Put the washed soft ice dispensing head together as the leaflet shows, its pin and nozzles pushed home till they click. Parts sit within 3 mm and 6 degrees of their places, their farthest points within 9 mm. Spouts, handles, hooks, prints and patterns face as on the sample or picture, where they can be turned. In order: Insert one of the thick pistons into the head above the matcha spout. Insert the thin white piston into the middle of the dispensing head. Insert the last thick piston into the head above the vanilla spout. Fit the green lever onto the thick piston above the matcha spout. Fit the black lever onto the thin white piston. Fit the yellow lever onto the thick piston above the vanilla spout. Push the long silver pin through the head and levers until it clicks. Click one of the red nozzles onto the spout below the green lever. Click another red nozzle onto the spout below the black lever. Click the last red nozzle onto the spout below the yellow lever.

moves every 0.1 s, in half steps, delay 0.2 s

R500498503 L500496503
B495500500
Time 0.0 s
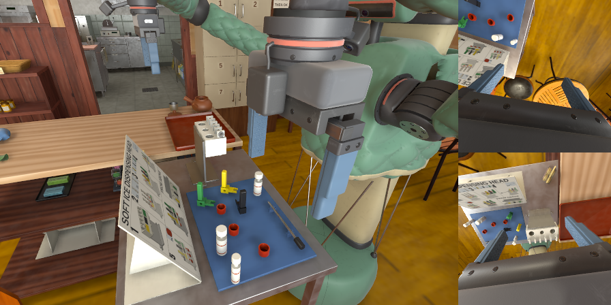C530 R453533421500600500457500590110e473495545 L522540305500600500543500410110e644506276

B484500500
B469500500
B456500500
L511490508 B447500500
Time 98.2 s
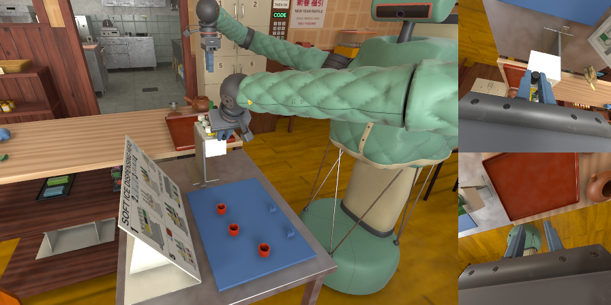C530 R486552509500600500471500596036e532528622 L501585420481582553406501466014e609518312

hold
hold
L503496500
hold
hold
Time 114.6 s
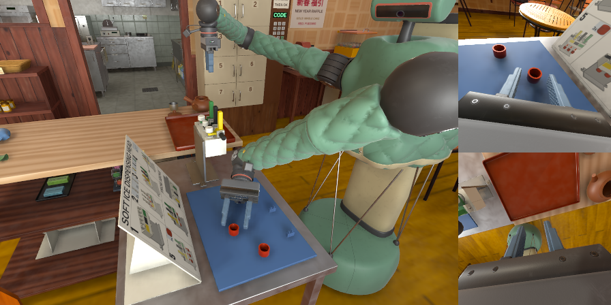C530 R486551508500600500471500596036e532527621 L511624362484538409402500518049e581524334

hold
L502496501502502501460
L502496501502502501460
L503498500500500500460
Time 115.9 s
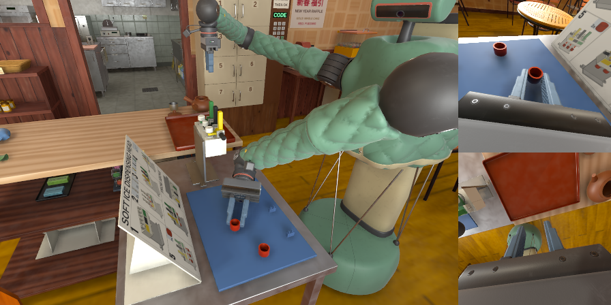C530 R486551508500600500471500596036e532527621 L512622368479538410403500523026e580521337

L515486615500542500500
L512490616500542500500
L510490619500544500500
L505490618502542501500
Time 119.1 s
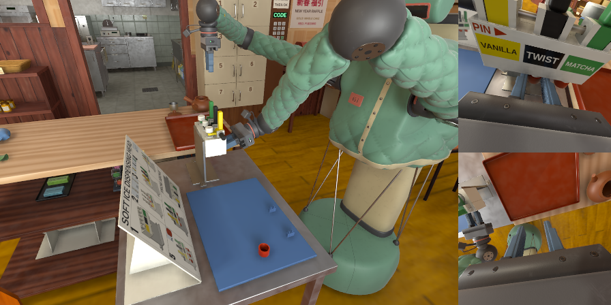C530 R486551508500600500471500596036e532527621 L494606440411535469467500594026e568501367

L504498498
hold
hold
L502502497
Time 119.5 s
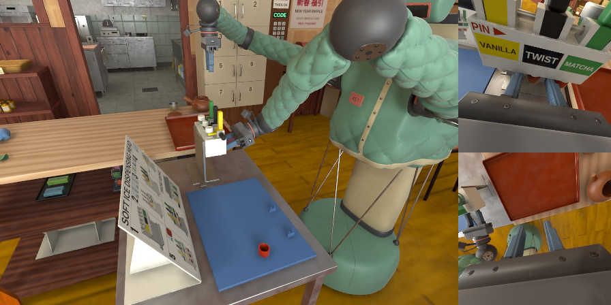C530 R486551509500600500471500596036e532527621 L494606440411535469467500594040e568502366

L502516497e487514515
L502532497498500503500e479528520
L500534497492500514500
L495526497490500525500
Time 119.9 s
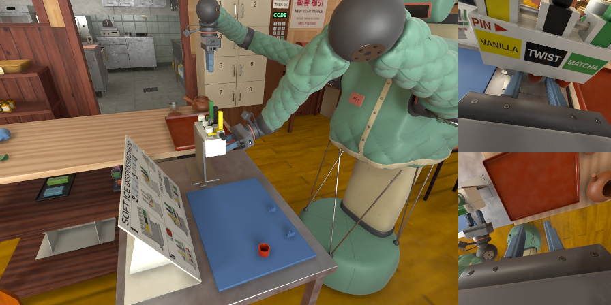C530 R486551508500600500471500596036e532527621 L494609440411533469467500594041e567503368

L496514499489500529500
L497504498491498530500
L500500500493498524500
L501500498496500517500
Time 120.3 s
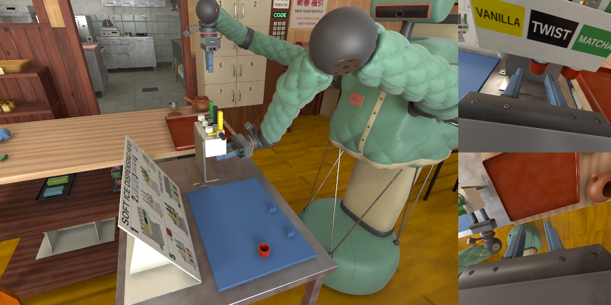C530 R486552509500600500471500596036e532527621 L493613439407514467467500594041e561511375

L501498498497500508500
hold
hold
L503496500500500500460
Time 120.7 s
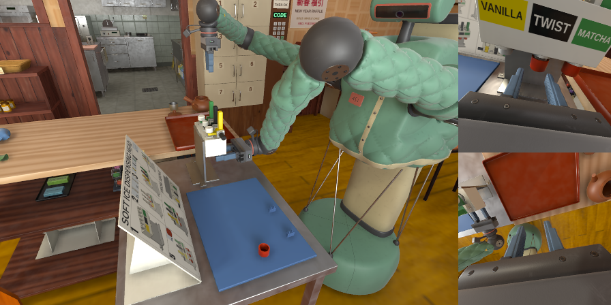C530 R486551508500600500471500596036e532527621 L493613439406506466466500594041e559513377

hold
hold
hold
hold
hold
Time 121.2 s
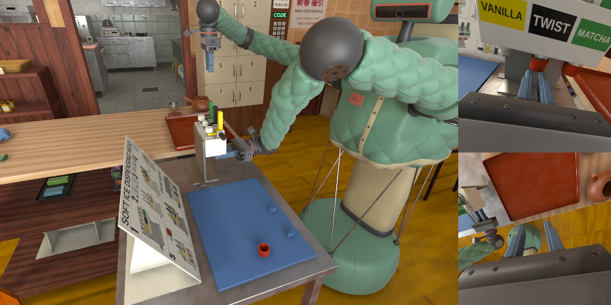C530 R486551509500600500471500596036e532527621 L493613439406506466466500594000e559513377

L500496500
L501488498
L503480500
L503476500
L501476498
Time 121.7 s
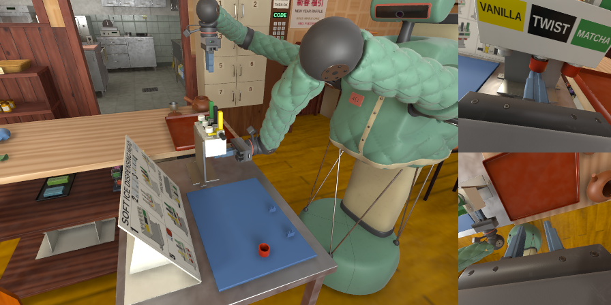C530 R486551509500600500471500596036e532527621 L493612439406506466466500594000e560512377

L500472497
L498468499e504484505
L498470499
hold
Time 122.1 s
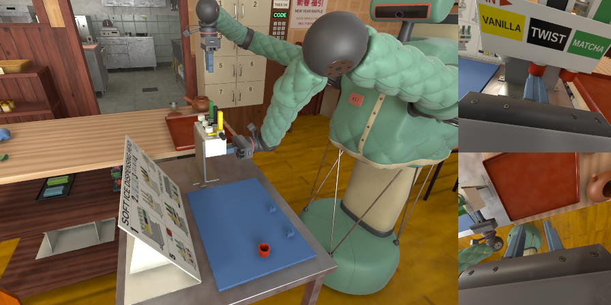C530 R486552508500600500471500596036e532527621 L493610439406508466466501594000e561510377

hold
L501486498
L505500496
L524508487
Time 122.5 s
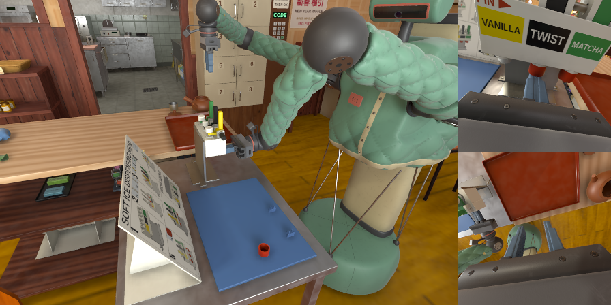C530 R486551509500600500471500596036e532527621 L493610439406508467467501594000e561509377

L546512473500502503540
L563512451502510497540
L576504433502516494540e538472436
L581498420501520491540e552456426
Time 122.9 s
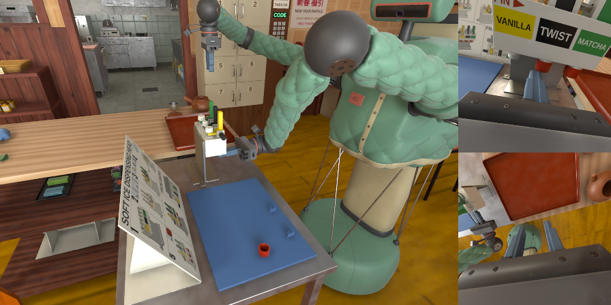C530 R486551508500600500471500596036e532527621 L499612436406507468468500595000e562510371

L579494419502522490528e560452428
L564494425501520491500e562460426
L550494435500516493500e567490401
L544494438502514494500e583520368
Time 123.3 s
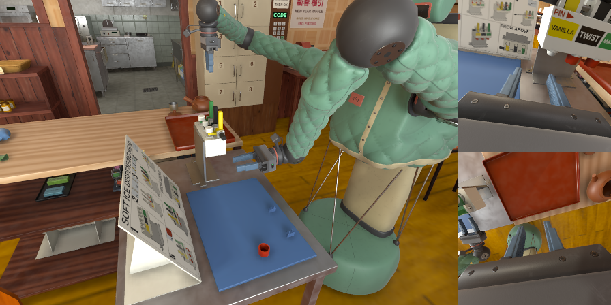C530 R486551508500600500471500596036e532527621 L515612420402513482482500598049e575500356

L540494435502514494500e601536356
L539494434500514493500e618542353
L537492436500514493500e628542365
L534492434500516493500e640542376
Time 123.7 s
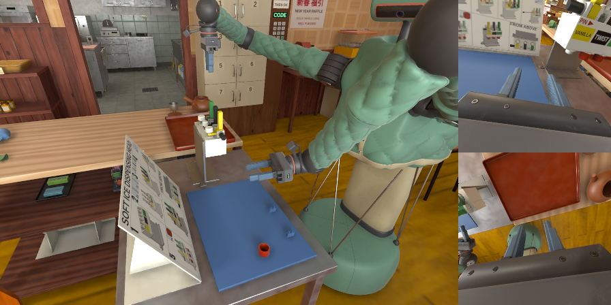C530 R486552508500600500471500596036e532527621 L524612406402519493493500600049e596505327

L534494431500516493500e648542389
L531492431499514494500e647542405
L529494427500516493500e656544416
L526494425500516493500e655544432
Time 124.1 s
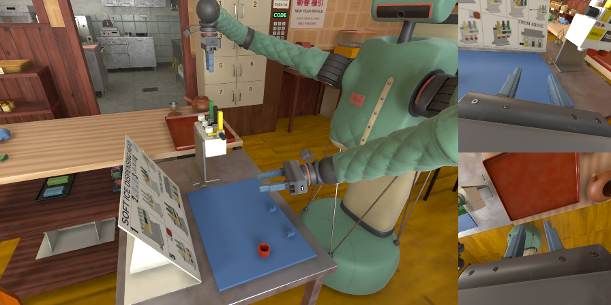C530 R486551509500600500471500596036e532527621 L531611392403524503504501600049e627514303

L523494421500516493500e657544444
L521496410499518492500e661548454
L520498402499520492500e655544467
L515502395498522489500e640554478
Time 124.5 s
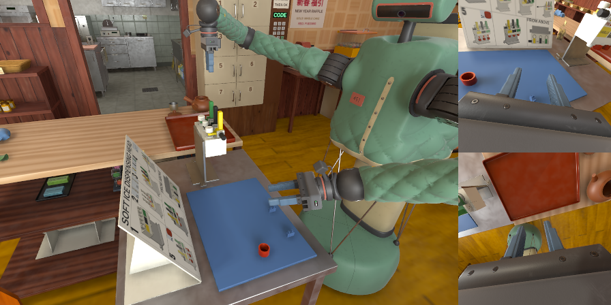C530 R486551508500600500471500596036e532528621 L536610376406529514515500599049e662523290

L507506393498522489500e624570484
L496510404499518492500e577564491
L488518423499514494500
L481520450498508496500
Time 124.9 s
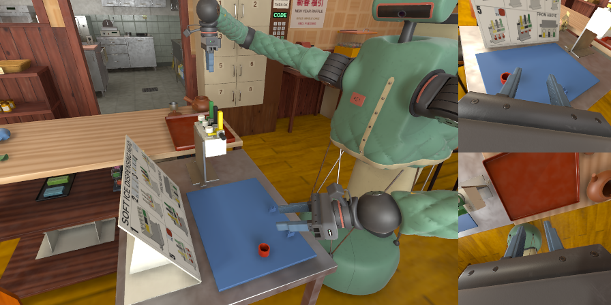C530 R486551508500600500471500596036e532528622 L538611353411536528530500595049e688535287

L482522473
L489512492
L497504500
hold
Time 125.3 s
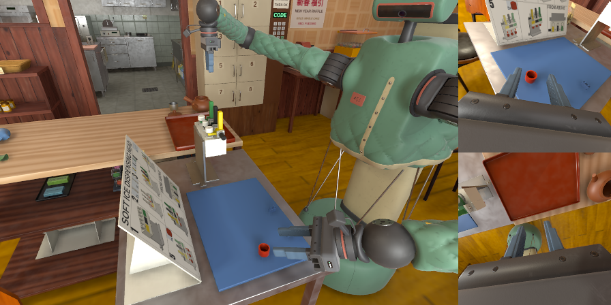C530 R486551508500600501471500596036e532527621 L534616344414539532535500594049e689541286

hold
hold
hold
hold
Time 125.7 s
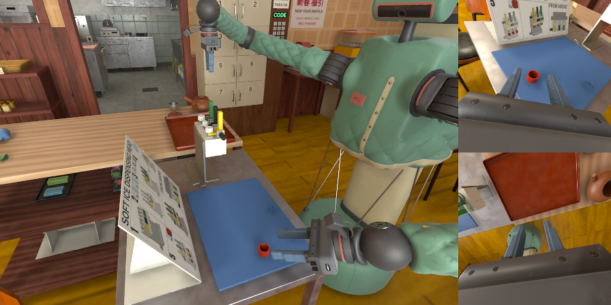C530 R486551508500600500471500596036e532527621 L534616344413539532535500594049e689541286

L500496503
hold
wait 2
L491516506
L480534511
